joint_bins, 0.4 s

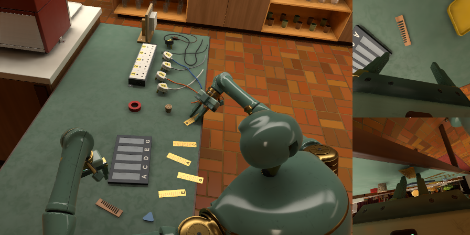R joints 83 24 -40 49 135 -115 -43, 674 -158 19, -11 77 -63, -99 -14 0, 26. L joints 113 71 -78 105 143 -132 83, 511 396 117, 0 0 -100, 0 100 0, 110. Torso joints 142. Camera -59 484 963, 57 -42 -70, -54 -84 7

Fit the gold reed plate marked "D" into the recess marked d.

123 135 128 161 118 149 152 51 128 128 128 128 128 128 128 255 128
